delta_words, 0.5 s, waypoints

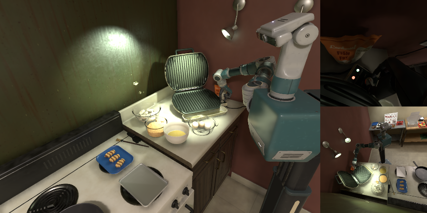R 456 657 1228, -22 98 -4, 96 22 18, 11, tips 15 28 124, 15 65 126, 6 43 74, -10 40 66, -22 39 60. Base. Camera 714, -4 49 87, 100 7 0

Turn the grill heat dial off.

R left 4 near 1 tipaway 1 tipright 7 close 11t500507500i501492500m500500499r500500500l501500500 B500500500
